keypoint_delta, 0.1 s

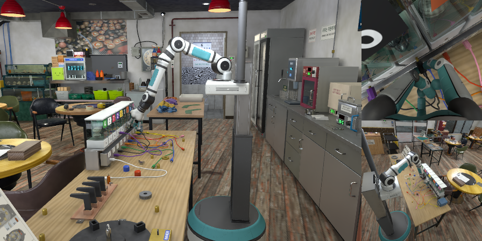R -363 448 1921, -57 80 16, 81 58 1, 39, tips 0 28 100, 13 0 144, 16 22 108, -16 22 108, -13 -1 144. Base. Camera 1418, 0 21 98, 100 1 0

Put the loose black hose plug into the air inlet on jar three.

R499500499500500501491496502t500500499i485500491m499500501r500500500l516501491 B500500500
